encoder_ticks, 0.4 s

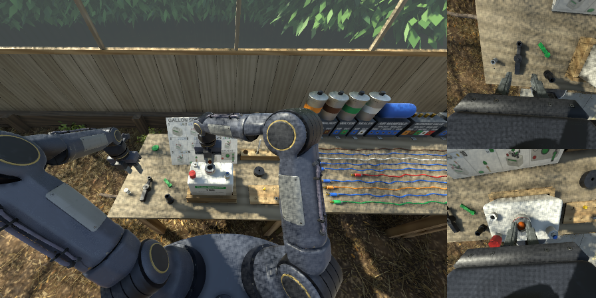R joints -33 51 4 79 -21 64 48, 474 66 229, 0 0 -100, -1 -100 0, 17. L joints 30 25 6 94 -25 54 -11, 440 422 195, 1 -1 -100, 0 -100 1, 41. Torso joints 507. Base. Head 0 49. Camera 51 2 798, 66 0 -75, 0 -100 0
1673,2623,2088,2943,1807,2777,2592,17,2385,2337,2111,3118,1764,2665,1921,41,507,0,0,2048,2048,2603

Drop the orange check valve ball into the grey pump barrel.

1667,2615,2087,2973,1806,2758,2604,13,2385,2337,2111,3118,1764,2665,1921,41,507,0,0,2048,2048,2603
